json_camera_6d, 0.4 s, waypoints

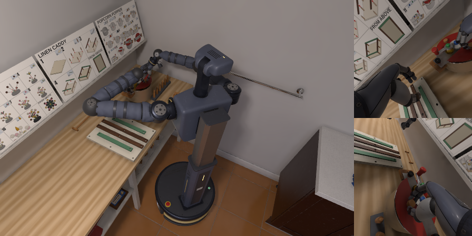R -238 -290 1658, -7 66 75, -93 23 -29, 15, tips 16 34 123, 24 64 125, 6 65 124, -10 42 56, -22 41 51. L -318 -173 1415, -7 66 75, 84 44 -31, 34, tips 15 -22 125, 24 -71 125, 6 -72 125, -10 -40 66, -21 -39 59. Base. Camera 2090, 7 -66 -75
{"right": {"position": [-0.238, -0.290, 1.658], "rotation": [0.364, 0.714, -0.598, -0.929, 0.229, -0.292], "gripper": 0.015, "thumb": [0.016, 0.034, 0.123], "index": [0.024, 0.064, 0.125], "middle": [0.006, 0.065, 0.124], "ring": [-0.010, 0.042, 0.056], "little": [-0.022, 0.041, 0.051]}, "left": {"position": [-0.318, -0.173, 1.415], "rotation": [0.533, -0.607, 0.589, 0.843, 0.439, -0.311], "gripper": 0.034, "thumb": [0.015, -0.022, 0.125], "index": [0.024, -0.071, 0.125], "middle": [0.006, -0.072, 0.125], "ring": [-0.010, -0.040, 0.066], "little": [-0.021, -0.039, 0.059]}, "base": [0.000, 0.000, 0.000]}

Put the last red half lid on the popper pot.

{"right": {"position": [-0.242, -0.286, 1.665], "rotation": [0.362, 0.719, -0.593, -0.929, 0.231, -0.288], "gripper": 0.000, "thumb": [0.017, 0.053, 0.116], "index": [0.022, 0.054, 0.121], "middle": [0.006, 0.055, 0.120], "ring": [-0.010, 0.042, 0.056], "little": [-0.021, 0.041, 0.052]}, "left": {"position": [-0.317, -0.173, 1.415], "rotation": [0.533, -0.608, 0.589, 0.843, 0.439, -0.311], "gripper": 0.033, "thumb": [0.015, -0.023, 0.125], "index": [0.024, -0.071, 0.125], "middle": [0.006, -0.071, 0.125], "ring": [-0.010, -0.040, 0.066], "little": [-0.021, -0.039, 0.059]}, "base": [0.000, 0.000, 0.000]}
